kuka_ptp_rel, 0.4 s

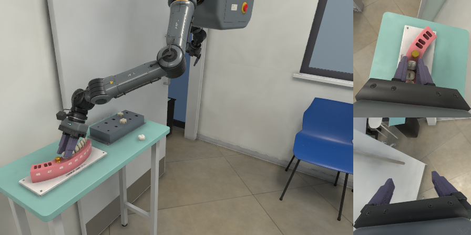R joints 85 35 -126 132 -84 -58 77, 360 -244 254, 51 -19 -84, -77 -54 -35, 94. L joints -32 31 40 74 -19 -54 -87, 120 778 86, -10 52 -85, 98 19 0, 25. Torso joints 686. Base. Camera -683 1121 618, 57 -70 -42, -76 -65 6

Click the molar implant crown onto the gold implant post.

L: PTP_REL {A1 -0.93, A2 -0.32, A3 1.54, A4 2.09, A5 -1.61, A6 -0.94, A7 0.25}
L: GRIP(46.8)
